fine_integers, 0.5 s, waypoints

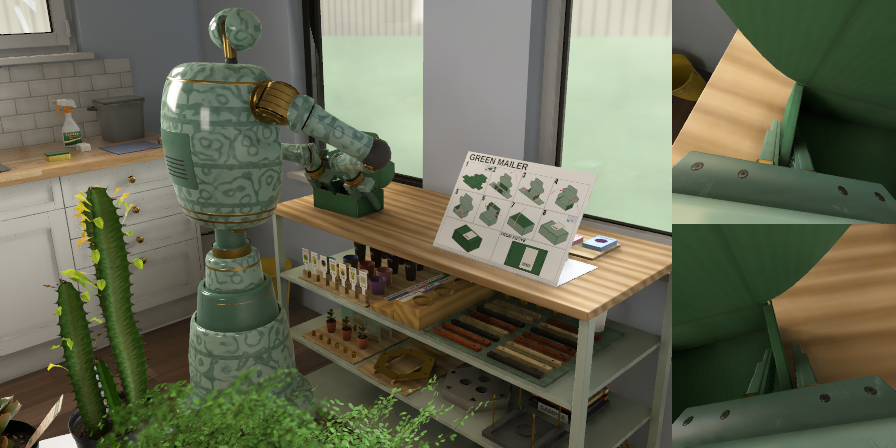R 499 -136 27, 57 -6 -82, 4 -99 10, 24. L 482 77 33, 57 10 -81, 13 -99 -4, 12. Base. Camera -993 -1754 677, 60 74 -31, 77 -64 -4
49900,-13627,2693,29160,1015,9103,2389,48211,7701,3346,-29194,-1690,-9282,1156,0,0,0

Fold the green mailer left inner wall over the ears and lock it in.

50042,-13778,1768,29030,970,9412,2389,48607,8028,1787,-28854,-1830,-9202,2293,-2,9,5
